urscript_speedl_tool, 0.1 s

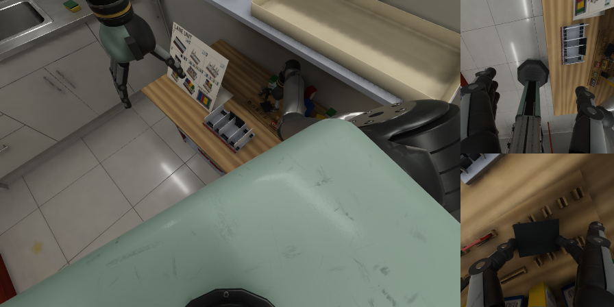R 213 761 625, -22 97 -5, -26 -2 96, 63, tips 0 -42 145, 23 88 141, 0 38 147, -23 81 144. L -190 317 326, 0 100 0, 86 0 52, 126, tips 0 76 145, 23 -74 147, 0 -74 147, -23 -74 147. Base. Head -31 66. Camera 820, 0 91 40, 100 0 0

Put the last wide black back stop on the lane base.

speedl(in_tool([0.157, -0.158, -0.051, 0.08, -0.18, -0.71]), a=5) # right
rq_move(158) # right
set_thumb([0.000, 0.000, 0.000]) # right
set_index([0.000, 0.000, 0.000]) # right
set_middle([0.000, 0.000, 0.000]) # right
set_ring([0.000, 0.000, 0.000]) # right
speedl(in_tool([0.000, 0.000, 0.000, 0.00, 0.00, 0.00]), a=5) # left
rq_move(0) # left
set_thumb([0.000, 0.000, 0.000]) # left
set_index([0.000, 0.000, 0.000]) # left
set_middle([0.000, 0.000, 0.000]) # left
set_ring([0.000, 0.000, 0.000]) # left
set_base([0.000, 0.000, 0.00])
set_head([0.00, 0.00])
